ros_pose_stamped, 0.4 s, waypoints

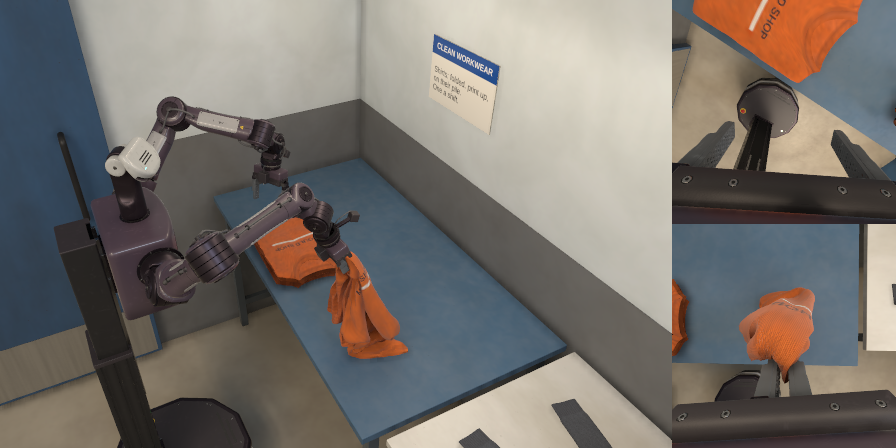R 526 -321 1193, 34 3 -94, 8 -100 0, 9. L 498 147 1152, -15 -8 -98, 47 -88 0, 110. Base. Camera -57 -1422 2237, 37 72 -58, 89 -46 -1
right_pose: {position: {x: 0.5262, y: -0.3210, z: 1.1929}, orientation: {x: -0.984, y: -0.038, z: -0.173, w: 0.006}}
right_gripper: {position: 0.0086}
left_pose: {position: {x: 0.4982, y: 0.1465, z: 1.1520}, orientation: {x: 0.967, y: 0.239, z: -0.084, w: 0.022}}
left_gripper: {position: 0.1100}
base: {forward: 0.0000, left: 0.0000, turn_left: 0.000}

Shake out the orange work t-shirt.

right_pose: {position: {x: 0.4951, y: -0.3089, z: 1.2099}, orientation: {x: -0.984, y: -0.049, z: -0.172, w: 0.009}}
right_gripper: {position: 0.0054}
left_pose: {position: {x: 0.4800, y: 0.1476, z: 1.1523}, orientation: {x: 0.929, y: 0.353, z: -0.103, w: 0.051}}
